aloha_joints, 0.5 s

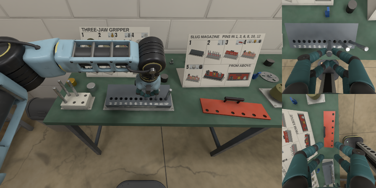R joints 139 68 -116 72 -81 110 7, 459 -503 346, 8 -1 -100, -99 10 -9, 26, tips 19 -21 131, 19 21 131, -19 21 131, -19 -21 131. L joints 101 15 -93 102 -99 87 -3, 460 -25 181, 33 1 -94, -1 -100 -1, 8, tips 19 13 130, 19 -11 130, -19 -4 131, -19 6 130. Torso joints 738. Base. Head 0 50. Camera 131 -3 554, 64 0 -77, 0 -100 0
[1.757, 0.253, -1.617, 1.773, -1.733, 1.523, -0.060, 0.07, 0.019, 0.013, 0.130, 0.019, -0.011, 0.130, -0.019, -0.004, 0.131, -0.019, 0.006, 0.130, 2.430, 1.184, -2.016, 1.253, -1.409, 1.921, 0.131, 0.23, 0.019, -0.021, 0.131, 0.019, 0.021, 0.131, -0.019, 0.021, 0.131, -0.019, -0.021, 0.131, 0.738, 0.000, 0.000, 0.000, 0.000, 0.872]

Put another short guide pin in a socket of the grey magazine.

[1.736, 0.251, -1.638, 1.767, -1.761, 1.499, -0.060, 0.00, 0.019, -0.005, 0.122, 0.019, 0.016, 0.115, -0.019, 0.023, 0.112, -0.019, -0.021, 0.113, 2.430, 1.185, -2.016, 1.254, -1.409, 1.921, 0.131, 0.24, 0.019, -0.022, 0.131, 0.019, 0.021, 0.131, -0.019, 0.021, 0.131, -0.019, -0.021, 0.131, 0.738, 0.000, 0.000, 0.000, -0.001, 0.871]
